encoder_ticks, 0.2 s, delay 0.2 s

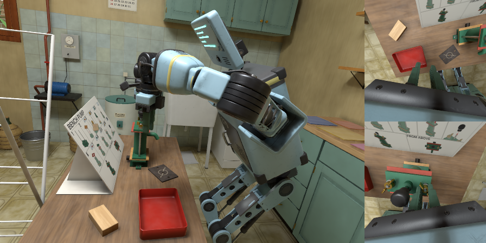R joints 136 19 -94 89 -76 91 -130, 522 -57 214, 0 0 -100, 34 -94 0, 16. L joints 150 46 -103 102 112 -94 30, 495 238 272, 1 -1 -100, -41 -91 1, 25. Torso joints 356. Base. Camera 512 928 537, -18 -93 -32, -98 15 11
3593,2266,976,3059,1186,3086,564,16,3757,2576,880,3212,3318,979,2392,25,356,0,0,2048

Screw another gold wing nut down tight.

3612,2265,946,3059,1206,3063,874,0,3755,2577,879,3212,3318,981,2392,25,357,0,0,2048
